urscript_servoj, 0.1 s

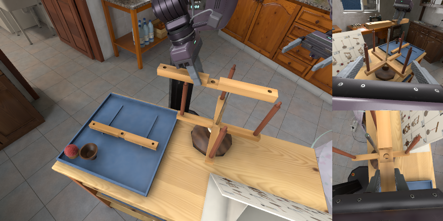R joints 104 55 -88 122 -69 11 -81, 453 -92 370, 20 41 -89, 89 -45 0, 30. L joints 74 111 -94 119 -18 59 -125, 377 292 361, 30 -92 -26, -95 -31 0, 110. Torso joints 883. Base. Camera 830 -241 690, -63 9 -77, 13 99 1
servoj([1.8234, 0.9573, -1.5433, 2.1241, -1.2063, 0.1955, -1.4080]) # right
rq_move(186) # right
servoj([1.2877, 1.9406, -1.6368, 2.0773, -0.3172, 1.0274, -2.1874]) # left
rq_move(0) # left
set_torso([0.883])
set_base([0.000, 0.000, 0.0000])

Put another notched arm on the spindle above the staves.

servoj([1.8507, 0.8269, -1.5035, 2.0823, -1.2279, 0.2008, -1.3089]) # right
rq_move(255) # right
servoj([1.2872, 1.9411, -1.6377, 2.0780, -0.3169, 1.0275, -2.1883]) # left
set_base([0.000, 0.000, -0.0001])
